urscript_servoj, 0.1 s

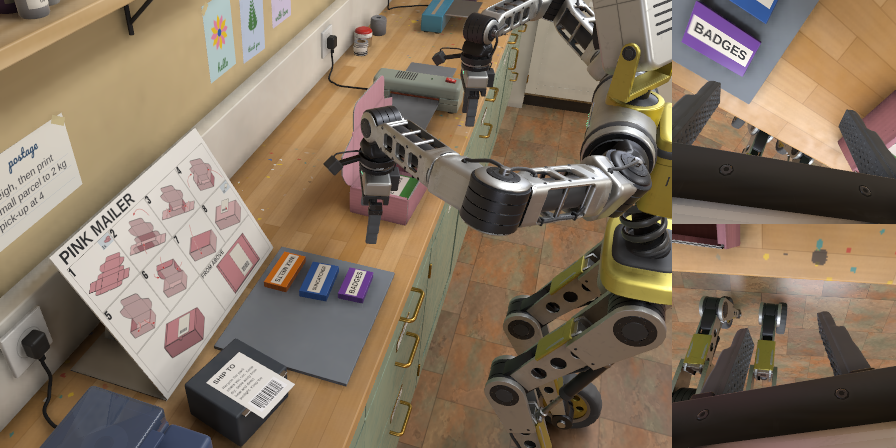R joints 117 44 -103 115 -70 88 -131, 376 -154 152, 0 0 -100, 33 -94 0, 60. L joints 116 56 -113 100 -79 84 -114, 465 289 119, 8 0 -100, 42 -90 3, 110. Torso joints 371. Base. Camera 132 1244 862, 31 -74 -60, -92 -39 0
servoj([2.0417, 0.7725, -1.7898, 2.0153, -1.2214, 1.5325, -2.2831]) # right
rq_move(117) # right
servoj([2.0257, 0.9821, -1.9674, 1.7415, -1.3857, 1.4581, -1.9936]) # left
rq_move(1) # left
set_torso([0.371])
set_base([0.000, 0.000, 0.0000])

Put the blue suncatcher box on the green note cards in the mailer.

servoj([2.0412, 0.7719, -1.7906, 2.0155, -1.2225, 1.5322, -2.2826]) # right
servoj([2.0088, 1.0780, -1.9722, 1.6212, -1.4185, 1.4826, -2.4531]) # left
